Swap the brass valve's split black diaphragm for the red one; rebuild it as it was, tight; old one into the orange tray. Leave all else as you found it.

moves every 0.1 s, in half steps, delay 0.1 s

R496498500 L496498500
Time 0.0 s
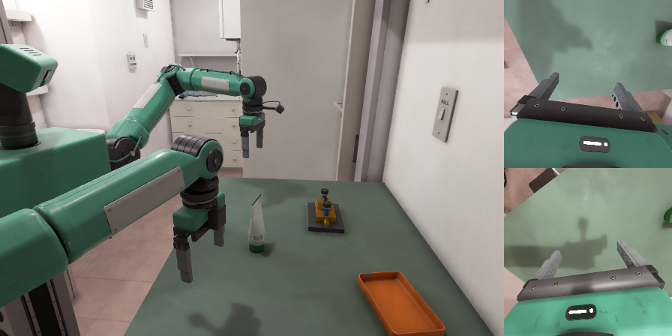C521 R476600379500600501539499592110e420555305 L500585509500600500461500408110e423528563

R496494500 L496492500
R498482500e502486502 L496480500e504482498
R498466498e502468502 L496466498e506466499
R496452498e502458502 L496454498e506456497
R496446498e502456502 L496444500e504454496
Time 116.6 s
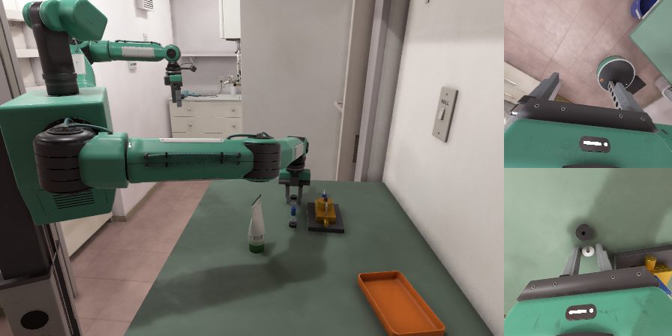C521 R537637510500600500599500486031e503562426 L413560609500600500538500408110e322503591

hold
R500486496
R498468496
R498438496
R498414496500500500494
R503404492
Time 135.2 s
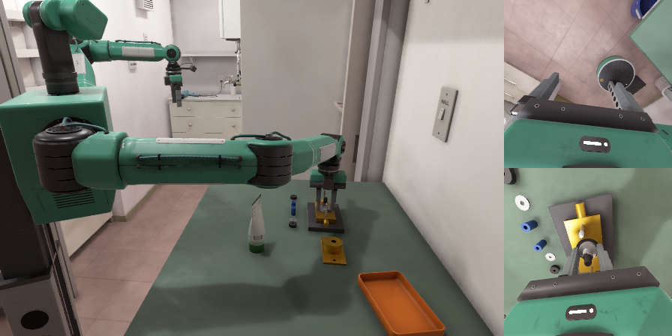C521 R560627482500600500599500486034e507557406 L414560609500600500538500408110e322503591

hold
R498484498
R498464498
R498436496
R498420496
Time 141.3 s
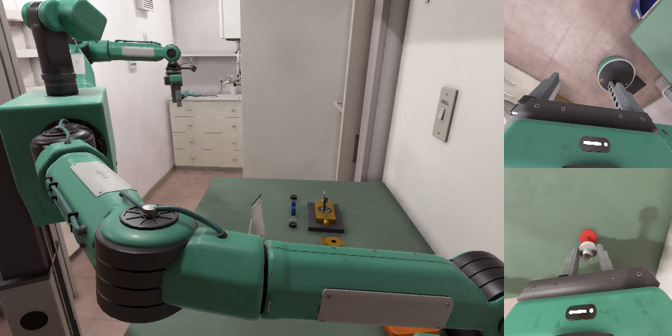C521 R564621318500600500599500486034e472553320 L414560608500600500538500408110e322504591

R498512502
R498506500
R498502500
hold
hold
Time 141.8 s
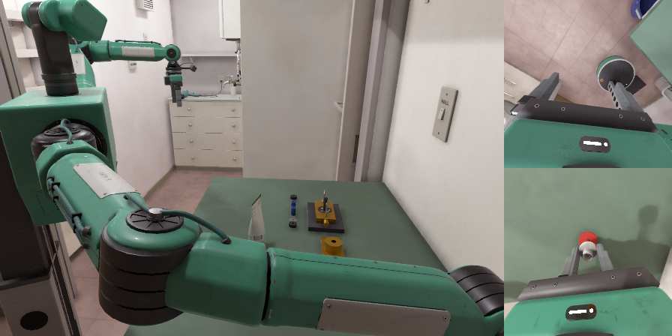C521 R564625318500600500599500486034e472554320 L414560608500600500538500408110e322504591

hold
R496508500
R496522500
R498532500
R498536500
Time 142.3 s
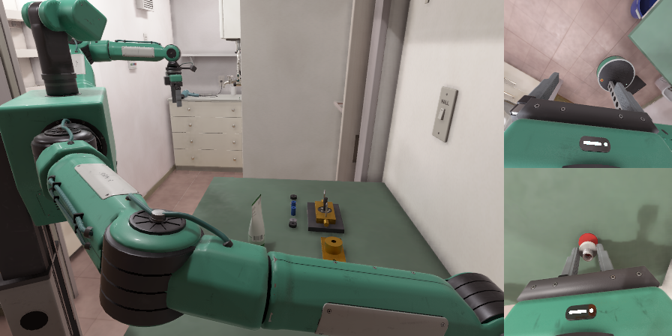C521 R564628318500600500599500486034e472555320 L414560608500600500538500408110e322504591

R498530502
R498520502
R496510500
R496506500
hold
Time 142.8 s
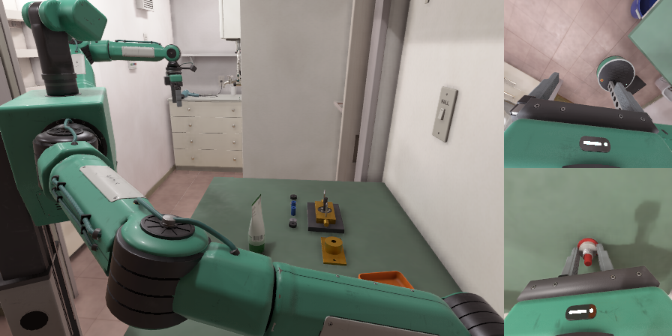C521 R564635318500600500599500486034e474557321 L414560608500600500538500408110e322504591

hold
hold
R500502500500500500510
R498502500500500500508
R498500500
hold
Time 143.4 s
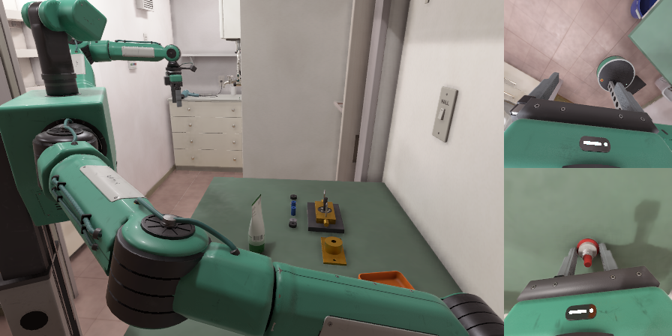C521 R564635318500600499599500486042e474557322 L414560608500600500538500408110e322504591

hold
hold
hold
hold
R498484500
R498466500
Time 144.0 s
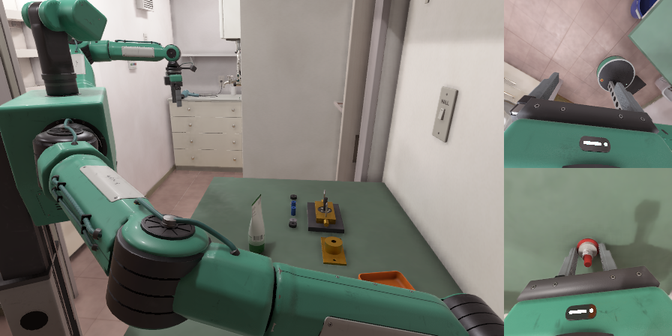C521 R564635318500600500599500486042e474557322 L414560608500600500538500408110e322504591

R496442500
R496422502500500500479
R495412508
R496416520
R496436540
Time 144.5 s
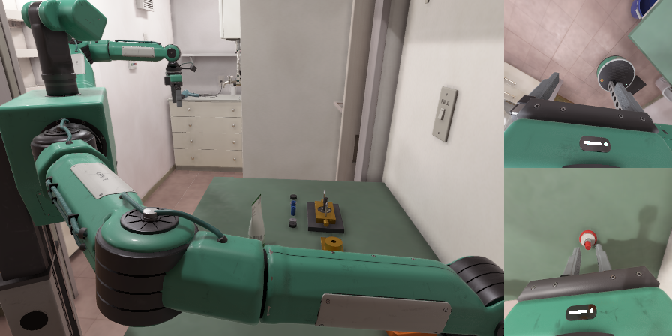C521 R564619319500600500599500486021e471553319 L414560608500600500538500408110e322504591

R496460560e504486504
R497480582e507488509
R495492600
R493498608
R494498610
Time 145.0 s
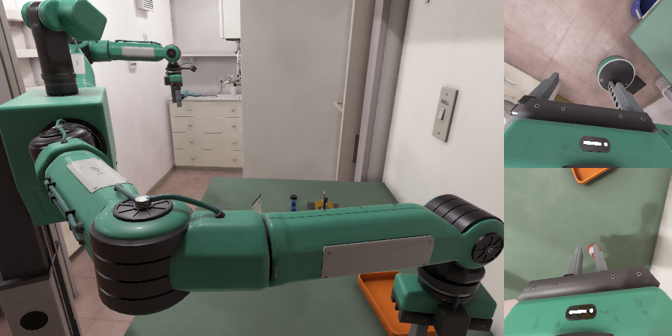C521 R564609340500600499599500486021e473550321 L414560608500600500538500408110e322504591

R494498610
R494498610
R492498610e533492534
R494498612
R494496610
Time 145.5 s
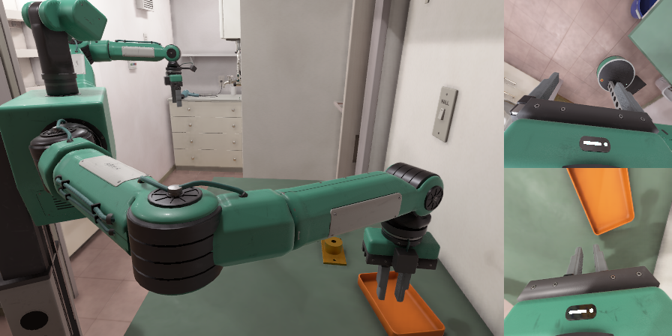C521 R563609371500600500599500486021e481549329 L414560608500600500538500408110e322503591

R494498610
R494498610
R495498608
R494498610e542490563
R495498608
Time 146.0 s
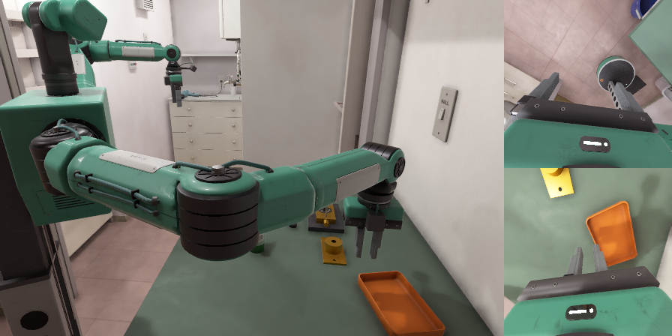C521 R562609398500600500599500486021e490549340 L414560608500600500538500408110e322504591

R494496610500500498500
R494498610
R494498610
R495498608
R495498608
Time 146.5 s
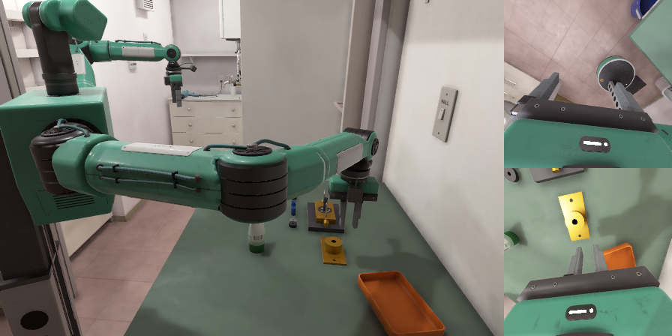C521 R561609432500600500599500486021e502548363 L414560609500600500538500408110e322504591

R495498608
R493498608
R493498608e518494600
R495498606e513498604
R495498600e507502601
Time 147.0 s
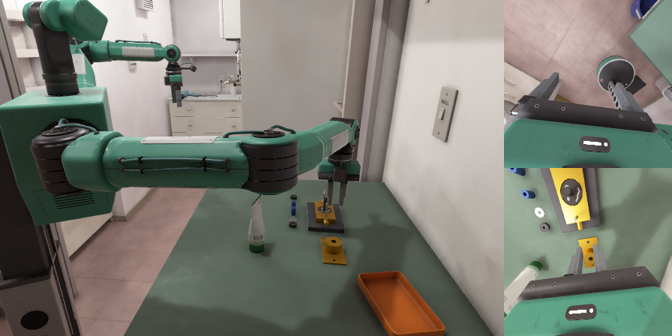C521 R560609463500600500599500486021e507547389 L414560609500600500538500408110e322504591

R495506584e503510589
R497510568e498514574
R498512542e497512550
R498510520
R497506506
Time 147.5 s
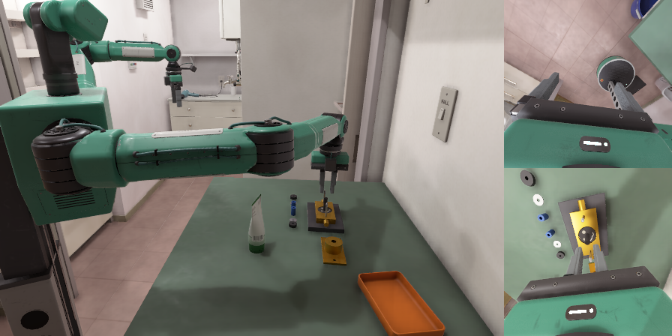C521 R560612482500600500599500486021e507549405 L414560609500600500538500408110e322504591

hold
hold
hold
hold
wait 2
R501498492
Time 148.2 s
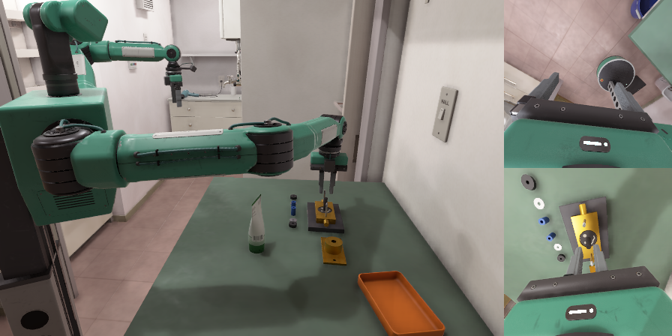C521 R559613483500600500599500486021e507550405 L414560609500600500538500408110e322504591

hold
hold
hold
R498512496
R499526494
